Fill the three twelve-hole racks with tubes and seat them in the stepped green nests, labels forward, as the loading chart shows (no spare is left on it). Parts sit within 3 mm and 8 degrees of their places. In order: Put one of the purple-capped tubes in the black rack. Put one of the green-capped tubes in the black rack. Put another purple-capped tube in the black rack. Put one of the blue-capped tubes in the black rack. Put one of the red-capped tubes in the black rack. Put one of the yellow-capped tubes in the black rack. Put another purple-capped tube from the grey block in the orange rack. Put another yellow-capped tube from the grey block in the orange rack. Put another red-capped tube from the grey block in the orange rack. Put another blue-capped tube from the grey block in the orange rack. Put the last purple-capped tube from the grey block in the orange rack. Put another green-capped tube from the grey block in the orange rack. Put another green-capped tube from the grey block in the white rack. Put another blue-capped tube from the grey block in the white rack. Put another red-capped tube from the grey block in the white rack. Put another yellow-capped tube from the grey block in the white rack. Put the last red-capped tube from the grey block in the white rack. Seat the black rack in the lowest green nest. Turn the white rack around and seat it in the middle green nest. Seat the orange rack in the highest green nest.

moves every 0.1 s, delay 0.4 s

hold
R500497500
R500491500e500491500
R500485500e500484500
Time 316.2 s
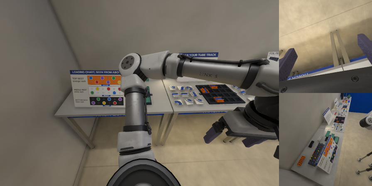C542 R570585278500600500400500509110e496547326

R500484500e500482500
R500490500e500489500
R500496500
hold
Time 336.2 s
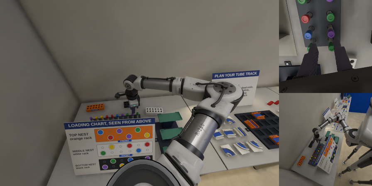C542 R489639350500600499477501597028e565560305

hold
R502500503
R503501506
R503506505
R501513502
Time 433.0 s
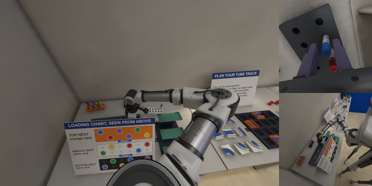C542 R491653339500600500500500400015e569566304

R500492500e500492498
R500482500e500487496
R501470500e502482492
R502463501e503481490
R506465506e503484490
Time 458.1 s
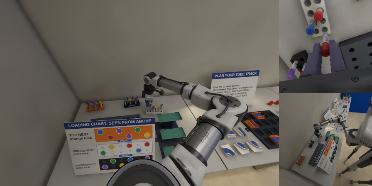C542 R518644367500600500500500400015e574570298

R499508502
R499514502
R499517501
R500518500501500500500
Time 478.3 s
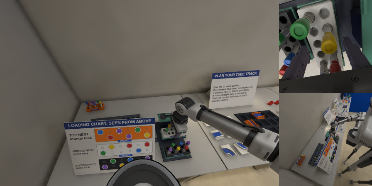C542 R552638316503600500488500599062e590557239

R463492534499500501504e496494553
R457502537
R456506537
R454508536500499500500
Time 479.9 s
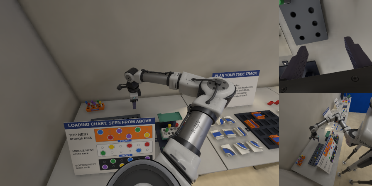C542 R484634363502600500485501599066e558559311

R445507517e452511524
R445507515501499500500e450511521
R444508513e448512518
R444508512e448511514
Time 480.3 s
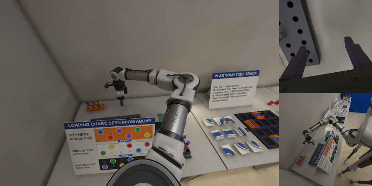C542 R464637370501600499484501599066e540564324

R444508511500499501500e446512511
R444508509e446512507
R445508508e446513503
R450508506e449513500
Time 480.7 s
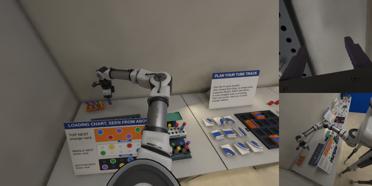C542 R441640376501600500483500599066e518568332

R457507505e454510497
R468505503
R479502502501499501500
R490501501
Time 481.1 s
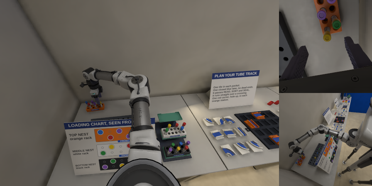C542 R419643379501600499482501598066e495574333

hold
hold
hold
R500500500e498495500
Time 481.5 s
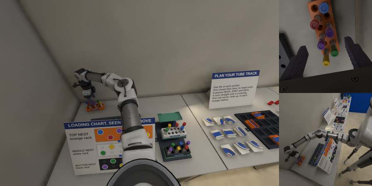C542 R408644380500600500481500598066e484576332

Re496485498
R499499500e492477496
R499499500e490476495
Re491478494
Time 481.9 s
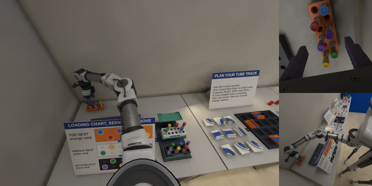C542 R409645380500600500481500598066e484576332

Re490478493
R500500499e489480493
Re487481492
Re486483492
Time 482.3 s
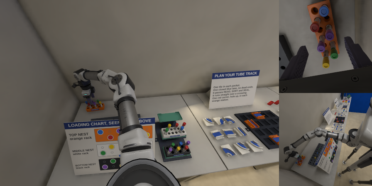C542 R409644380500600500481500598066e481566330

R500500501
hold
hold
hold
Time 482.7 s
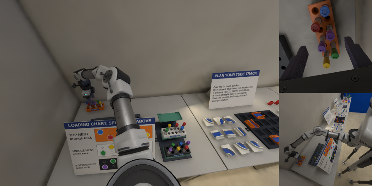C542 R409644380500600500481500598066e476558326

R500501499
R501507500
R501516500e503514505
R501528501e505525508
R501536501e506532509
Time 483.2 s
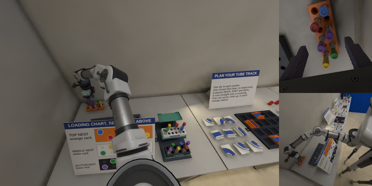C542 R409644380500600500481500598066e475558326

R501537500e502532508
R500532499
R500522500
R500514500
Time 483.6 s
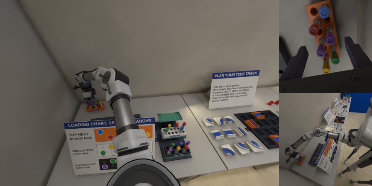C542 R409653380500600500481500598066e477567329

R500508500
R500505500
hold
hold
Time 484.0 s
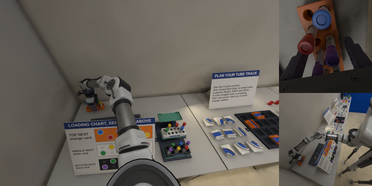C542 R409664380500600500481500598066e477574330

R500499500500500500474
hold
R500500500
hold
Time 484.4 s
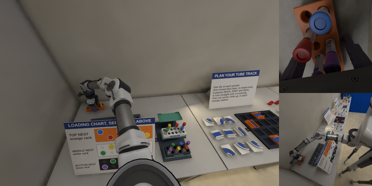C542 R409666380500600500481500598066e477575330

hold
hold
R501499500
R505491498
R512483496
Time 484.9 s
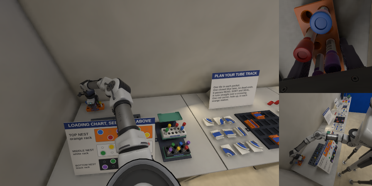C542 R409666380500600500481500598050e477575330

R527477492500501500500
R543476487
R552478485
R555481483e561479499
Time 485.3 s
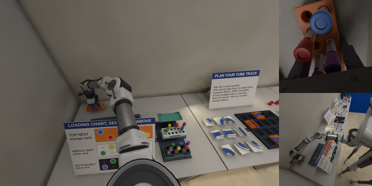C542 R411663379500600500481500598050e480571330

R555483483e562484495
R556484483499501500500e559482490
R556483483e558487487
R555483483e561495484
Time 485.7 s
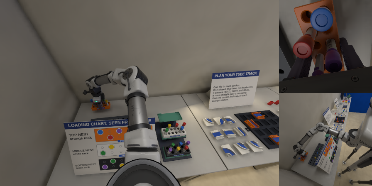C542 R431654373500600501482499598050e502559331

R556484484500501500500e560498481
R556484484e558499477
R556483484e555499473
R556484483e554505470
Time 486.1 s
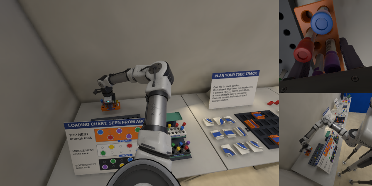C542 R456647365500600500483500599050e527554326

R556484483e552505466
R556484483500501500500e546501463
R556484484e545506460
R556484484e541506458
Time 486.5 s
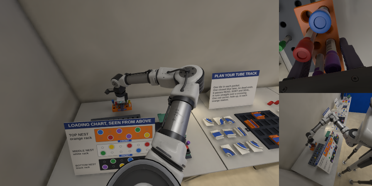C542 R476641359500600500484500599050e550554315

R556485483499501499500e536500455
R556486483e531495453
R556489483500501500500e526494452
R556492483
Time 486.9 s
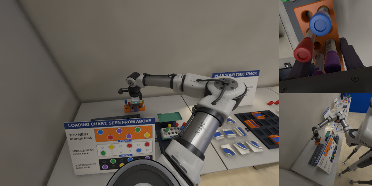C542 R499635353499600500485499599049e570556299

R557495483
R556497483e517502454
R552500484500501499500e512500459
R546503486e509502465
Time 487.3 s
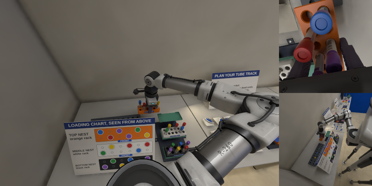C542 R525630345499600500486500599049e581554279

R534506490e506505477
R522507494e504505486
R510505497e502502493
hold
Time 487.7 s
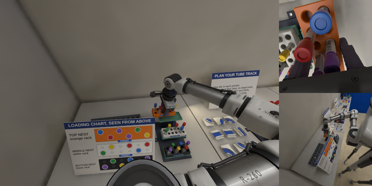C542 R546630338500600500487500599049e587555261

hold
hold
R502502502
R503504503499501500500
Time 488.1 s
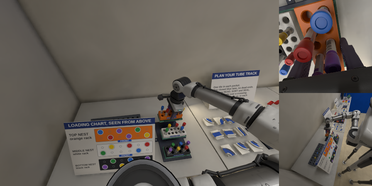C542 R550632337500600500487500599049e588556257

R503505502
R501505501
R500505500
R499505500
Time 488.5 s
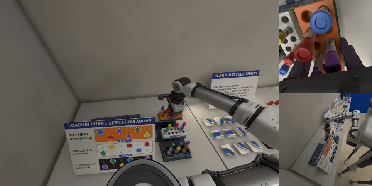C542 R551633338500600499488501599049e588557258

R499505500
R499504500
R500502500
R500501500500500500500
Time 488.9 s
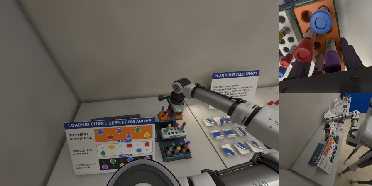C542 R551635338500600499488501599050e589558259

hold
hold
R500501500500500500513
hold
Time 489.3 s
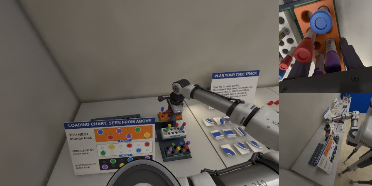C542 R551636338500600499487501599049e589559259

hold
hold
hold
hold
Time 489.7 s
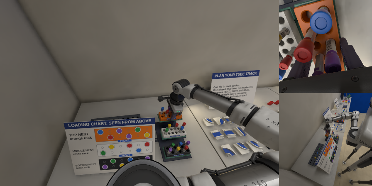C542 R551636338500600499487501599049e589559259

R500495500
R500485500
R500470499e497486494
R500455499e498488492
R499448498e499492492
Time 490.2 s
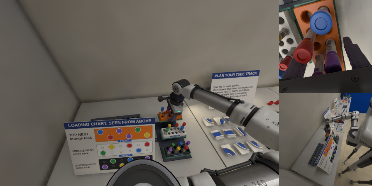C542 R551635338500600499487501599062e589559259

R498450495
R495461488
R488476477500500500500e502500483
R483489467e506511478
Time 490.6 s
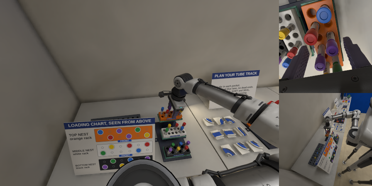C542 R550622338500600499487501599062e588554256

R481498462
R483502465500500500500
R487503473
R492502484
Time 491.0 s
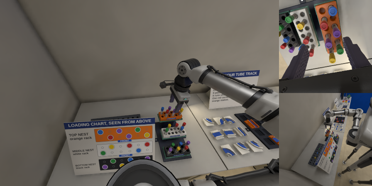C542 R547608331500600499488501599062e589554250

hold
R499501499
hold
hold
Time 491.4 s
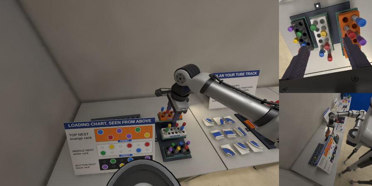C542 R541608318500600500488500599062e589555242

hold
hold
hold
hold
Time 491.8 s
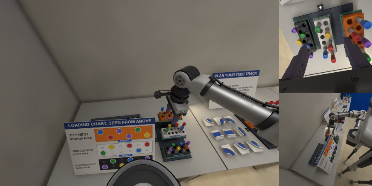C542 R540608317500600500488500599062e589555242

hold
hold
hold
hold
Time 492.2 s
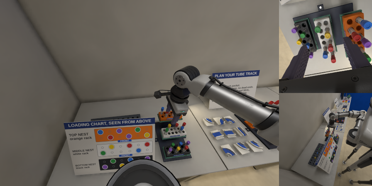C542 R540608317500600500488500599062e589555242

hold
hold
hold
hold
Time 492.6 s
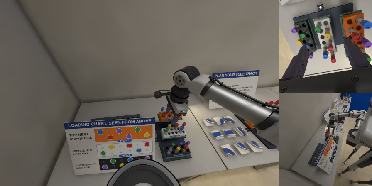C542 R540608318500600500488500599062e589555242

done
